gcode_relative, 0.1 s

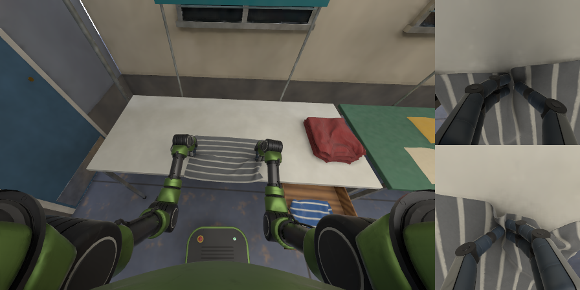R 568 -261 798, -3 0 -100, -99 -13 3, 1, tips 0 -14 147, 12 4 147, -12 3 148. L 601 159 798, -2 1 -100, 95 -31 -3, 7, tips 0 21 145, 12 -3 147, -12 -2 147. Base. Head 0 55. Camera 103 0 1613, 57 0 -82, 0 -100 0

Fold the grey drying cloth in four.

T1 G91 G1 X0.0 Y0.0 Z0.0 A0.0 B0.0 C0.0 S0.0
T1 M100 (thumb) 0.0 2.9 -2.3
T1 M100 (index) 0.0 -1.5 -1.6
T1 M100 (middle) 0.0 -4.3 -2.4
T2 G91 G1 X0.0 Y0.0 Z0.0 A0.0 B0.0 C0.0 S0.0
T2 M100 (thumb) 0.0 -13.6 -4.3
T2 M100 (index) 0.0 9.4 -5.0
T2 M100 (middle) 0.0 9.4 -4.9
